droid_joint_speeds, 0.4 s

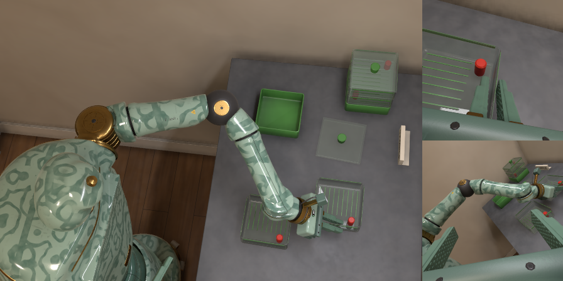R joints 51 33 -5 138 -113 92 -3, 383 -93 338, 23 94 -25, 86 -32 -40, 110. L joints 100 26 -120 81 -163 53 83, 710 170 37, 80 1 -60, 2 -100 0, 13. Torso joints 291. Base. Camera 601 -384 1801, -14 39 -91, 98 18 -8

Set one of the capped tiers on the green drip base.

[0.00, 0.00, 0.00, 0.00, 0.00, 0.00, 0.00, 0.00, 0.05, 0.03, 0.00, 0.05, 0.04, 0.04, -0.04, 1.00, 0.000, 0.000, 0.000, 0.000]
